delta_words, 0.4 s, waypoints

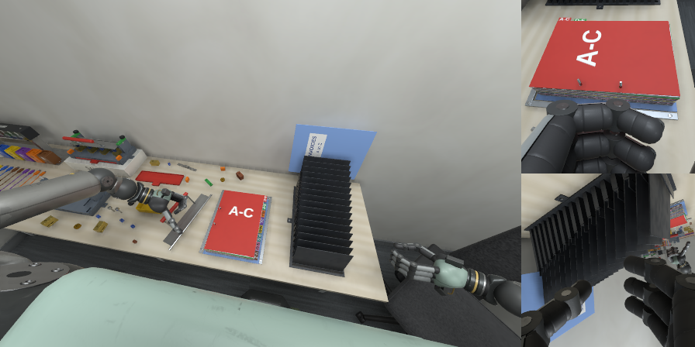R 454 607 168, -72 39 57, -66 -15 -74, 31, tips 0 -25 145, 23 24 146, 0 23 146, -23 23 147. L -295 643 348, 77 64 1, -10 14 -99, 55, tips 0 94 133, 23 22 98, 0 22 98, -23 22 98. Base. Head 10 50. Camera 797, 0 77 64, 100 0 0

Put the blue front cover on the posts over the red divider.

R right 5 up 48 away 139 tipaway 2 ccw 3 tipright 4 open 1t500499500i500500500m500500500r500500500 L right 0 tipaway 0 close 1i500500501m500500500r500500500
